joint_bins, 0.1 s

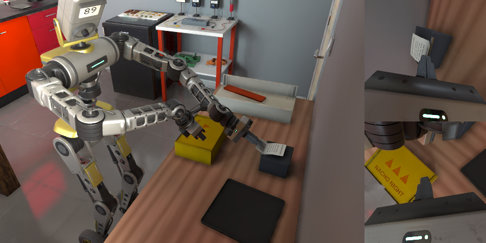R joints 82 18 -93 78 81 -48 4, 560 43 135, 31 48 -82, 84 -54 0, 0. L joints 74 11 -103 36 21 -25 -6, 763 158 91, 88 1 -47, -47 -1 -88, 0. Torso joints 451. Base. Camera 924 -795 841, -39 72 -57, 89 46 -2

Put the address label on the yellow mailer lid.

128 128 128 128 128 128 128 0 129 129 128 129 129 127 128 0 128 128 128 128
